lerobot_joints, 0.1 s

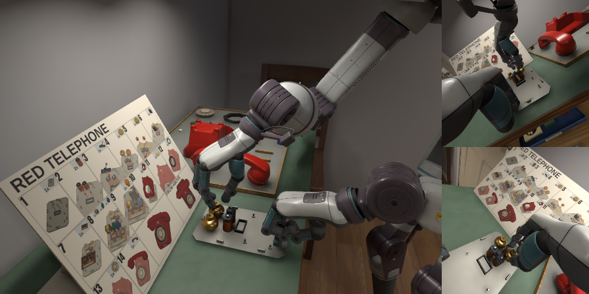R joints 44 19 -38 104 2 -87 48, 715 -66 61, 5 -2 -100, 99 -16 5, 13, tips 18 39 153, 35 75 155, 8 70 153. L joints 34 40 -41 113 35 -44 10, 625 79 24, 20 -18 -96, -75 60 -27, 0, tips 30 -54 100, 25 -63 155, 8 -54 93. Torso joints 523. Base. Camera 924 523 503, -31 -84 -44, -94 34 1
{"right_j1.pos": 43.6, "right_j2.pos": 18.6, "right_j3.pos": -38.2, "right_j4.pos": 104.0, "right_j5.pos": 1.7, "right_j6.pos": -86.9, "right_j7.pos": 47.7, "right_grip.pos": 11, "right_thumb_x.pos": 18.2, "right_thumb_y.pos": 38.8, "right_thumb_z.pos": 152.8, "right_index_x.pos": 34.8, "right_index_y.pos": 75.0, "right_index_z.pos": 154.9, "right_middle_x.pos": 8.4, "right_middle_y.pos": 69.5, "right_middle_z.pos": 152.9, "left_j1.pos": 34.4, "left_j2.pos": 40.4, "left_j3.pos": -41.1, "left_j4.pos": 112.6, "left_j5.pos": 34.8, "left_j6.pos": -44.5, "left_j7.pos": 9.9, "left_grip.pos": 0, "left_thumb_x.pos": 29.6, "left_thumb_y.pos": -54.2, "left_thumb_z.pos": 99.9, "left_index_x.pos": 25.2, "left_index_y.pos": -63.3, "left_index_z.pos": 154.6, "left_middle_x.pos": 8.4, "left_middle_y.pos": -54.0, "left_middle_z.pos": 93.3, "t1.pos": 522.8, "forward.pos": 0.0, "left.pos": 0.0, "turn_left.pos": 0.0}

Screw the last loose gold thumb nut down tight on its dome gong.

{"right_j1.pos": 45.6, "right_j2.pos": 25.9, "right_j3.pos": -39.1, "right_j4.pos": 103.9, "right_j5.pos": 21.0, "right_j6.pos": -73.5, "right_j7.pos": 27.5, "right_grip.pos": 17, "right_thumb_x.pos": 21.2, "right_thumb_y.pos": 37.8, "right_thumb_z.pos": 152.8, "right_index_x.pos": 33.9, "right_index_y.pos": 79.0, "right_index_z.pos": 154.9, "right_middle_x.pos": 8.4, "right_middle_y.pos": 77.6, "right_middle_z.pos": 153.8, "left_j1.pos": 34.5, "left_j2.pos": 40.2, "left_j3.pos": -41.4, "left_j4.pos": 112.0, "left_j5.pos": 34.7, "left_j6.pos": -44.6, "left_j7.pos": 9.7, "left_grip.pos": 0, "left_thumb_x.pos": 29.6, "left_thumb_y.pos": -55.1, "left_thumb_z.pos": 100.1, "left_index_x.pos": 24.4, "left_index_y.pos": -68.0, "left_index_z.pos": 155.2, "left_middle_x.pos": 8.3, "left_middle_y.pos": -54.0, "left_middle_z.pos": 93.2, "t1.pos": 522.4, "forward.pos": 0.0, "left.pos": 0.2, "turn_left.pos": 0.0}
